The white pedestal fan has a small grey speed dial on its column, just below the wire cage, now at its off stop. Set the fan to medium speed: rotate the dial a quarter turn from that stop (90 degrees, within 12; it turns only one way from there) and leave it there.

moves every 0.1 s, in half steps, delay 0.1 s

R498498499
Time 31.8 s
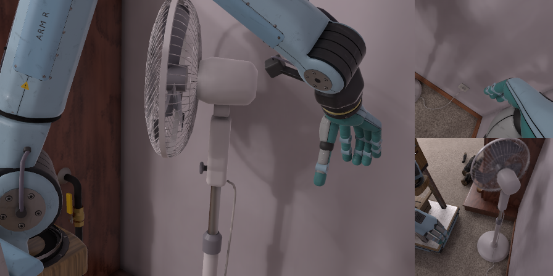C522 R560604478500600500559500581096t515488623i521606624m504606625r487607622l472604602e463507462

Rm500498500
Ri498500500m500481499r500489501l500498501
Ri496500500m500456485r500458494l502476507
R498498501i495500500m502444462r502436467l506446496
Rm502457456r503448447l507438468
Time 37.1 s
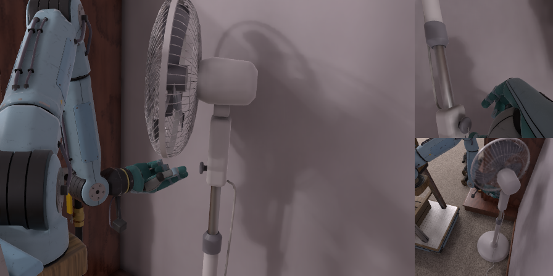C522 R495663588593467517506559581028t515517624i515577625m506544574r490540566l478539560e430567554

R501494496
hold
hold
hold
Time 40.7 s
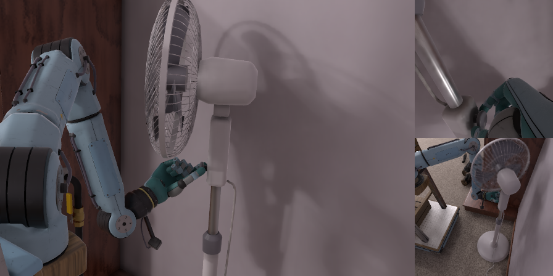C522 R507660588582443496508505600013t515527624i515564625m507545563r490542556l478542551e429596562

R499500504548500493500e435584499
R495498505548500493500t503516496i502484495e428588495
R495500505550500492500e444582493
R497498505550502492500e449580489
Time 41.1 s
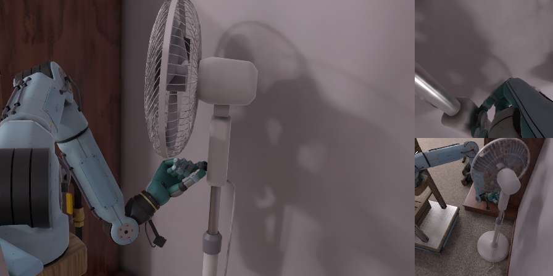C522 R507660588580443479508476597011t515528624i516563625m507545563r490543556l478542551e418610561

R497498505550502492500e457578487
R495498505548502493500e458576485
R495498505548502493500e467572484
R495498505546502493500e475566484
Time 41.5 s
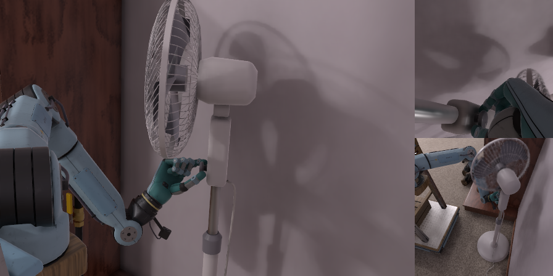C522 R507660589576448462507449586011t515528624i516563625m507545563r490543556l478542551e412623559

R497498503532500495500
hold
R496500501506500500500
hold
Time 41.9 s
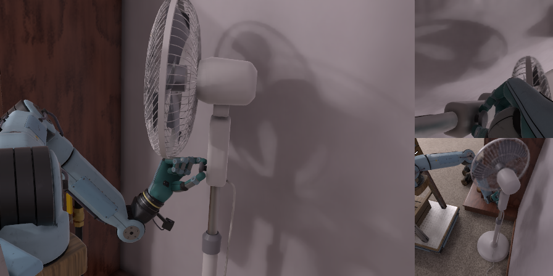C522 R507660589575452455506437578010t515529624i516563625m507545563r490543556l478542551e411628558

hold
hold
hold
hold
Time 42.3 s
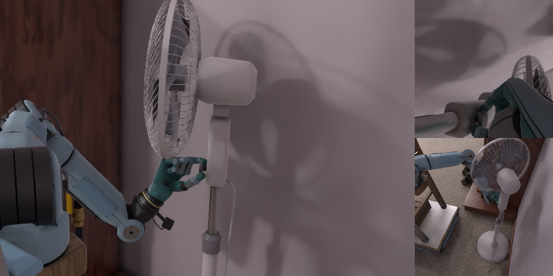C522 R507660589575452455506437577010t515529624i516563625m507545563r490543556l478542551e411628558

hold
hold
hold
Ri502485495
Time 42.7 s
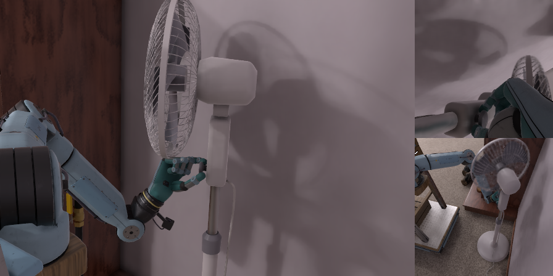C522 R507660589575452455506437577010t515529624i516563625m507545563r490543556l478542551e411628558

hold
hold
hold
hold
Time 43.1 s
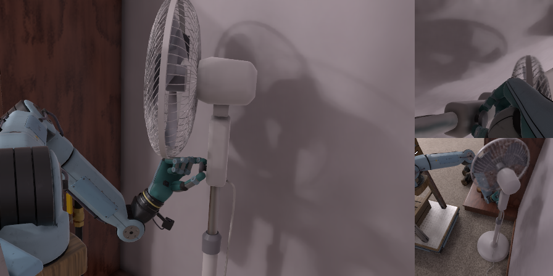C522 R507660589575452455506437577010t515529624i516563625m507545563r490543556l478542551e411628558

hold
hold
hold
hold
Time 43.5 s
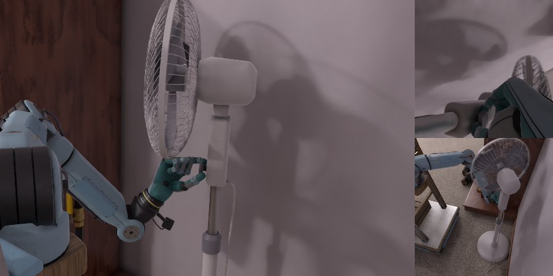C522 R507660589575452455506437577010t515529624i516563625m507545563r490543556l478542551e411628558

hold
hold
Rt504515496
hold
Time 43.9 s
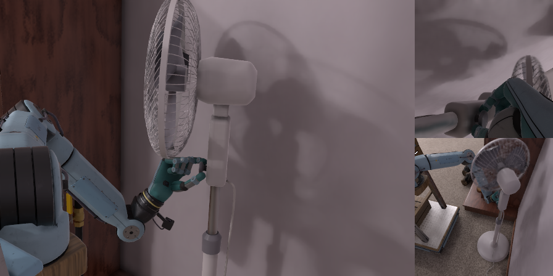C522 R507660589575452455506437577010t515529624i516563625m507545563r490543556l478542551e411628558

hold
hold
hold
hold
